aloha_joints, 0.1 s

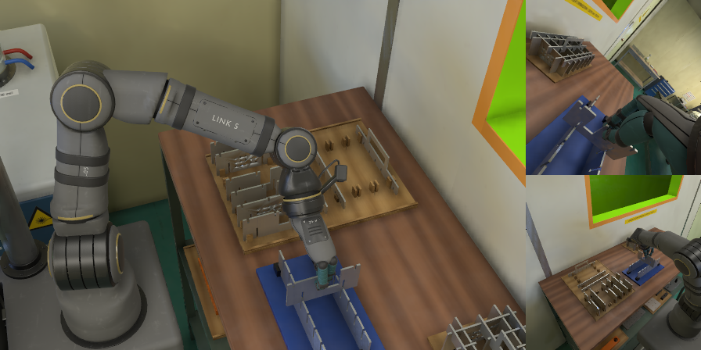R joints 104 -24 90 115 -20 58 92, 407 -137 122, 3 -8 -100, -7 -99 7, 0, tips 12 34 104, 18 44 106, 4 46 105. Torso joints 492. Base. Camera 116 -702 1015, 22 65 -72, 95 -32 0
[1.816, -0.415, 1.570, 2.006, -0.343, 1.014, 1.601, 0.00, 0.012, 0.034, 0.104, 0.018, 0.044, 0.106, 0.004, 0.046, 0.105, 0.492, 0.000, 0.000, 0.000]

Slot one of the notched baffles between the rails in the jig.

[1.830, -0.422, 1.586, 2.021, -0.339, 0.994, 1.609, 0.00, 0.013, 0.046, 0.100, 0.017, 0.037, 0.103, 0.004, 0.042, 0.103, 0.492, 0.000, 0.000, 0.000]
